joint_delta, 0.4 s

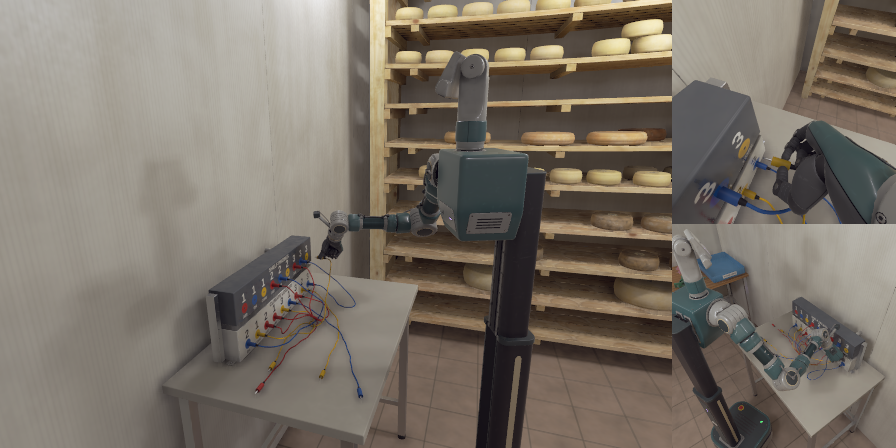R joints -3 47 3 97 15 -82 127, 466 -511 155, 52 4 -86, -33 -91 -24, 2, tips 17 34 107, 19 56 108, 6 44 64, -10 43 57, -22 42 52. Torso joints 866. Base. Camera 411 1027 733, -1 -96 -27, -100 1 -2

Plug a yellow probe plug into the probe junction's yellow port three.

R566491470450498464491498t500505498i501496498m500500500r500500500l501499500
